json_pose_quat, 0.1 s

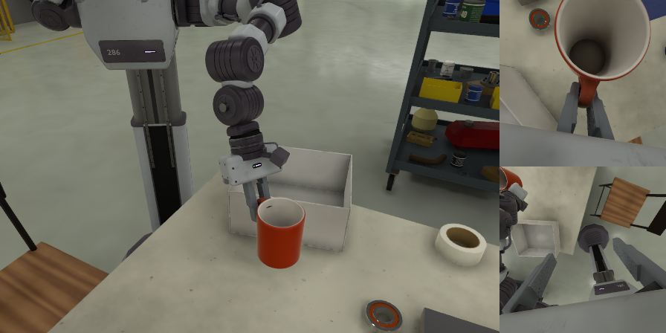R 490 68 576, 0 0 -100, 0 -100 0, 104. L 693 330 202, 37 17 -91, 43 -90 0, 14. Camera 1223 267 666, -84 6 -54, 7 100 0
{"right": {"position": [0.490, 0.068, 0.576], "rotation": [0.001, 1.000, 0.000, -0.002], "gripper": 0.104}, "left": {"position": [0.693, 0.330, 0.202], "rotation": [0.046, -0.954, -0.214, -0.206], "gripper": 0.014}}

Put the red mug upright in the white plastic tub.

{"right": {"position": [0.489, 0.069, 0.576], "rotation": [0.000, 1.000, 0.000, -0.001]}, "left": {"position": [0.653, 0.351, 0.212], "gripper": 0.000}}
